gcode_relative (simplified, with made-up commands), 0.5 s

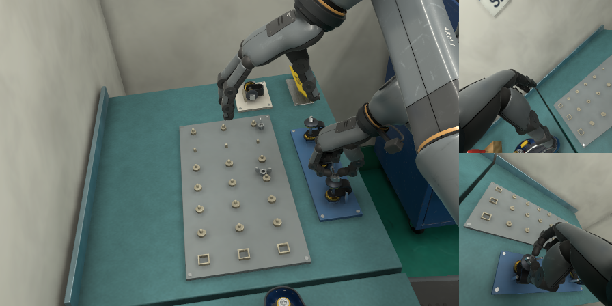R 372 -42 71, 1 1 -100, 96 -29 0, 4, tips 17 30 107, 25 56 109, 6 45 65, -13 42 58. L 497 93 369, 0 0 -100, -100 0 0, 96, tips 17 13 122, 29 -106 123, 6 -107 125, -18 -107 121. Camera 516 642 753, 7 -75 -66, -100 -1 -8

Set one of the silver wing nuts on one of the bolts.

T1 G91 G1 X0.1 Y-0.4 Z0.0 A0.0 B0.0 C0.0 S5.5
T1 M100 (thumb) -2.1 -5.7 1.8
T1 M100 (index) -0.1 5.4 1.8
T2 G91 G1 X0.0 Y-0.1 Z0.0
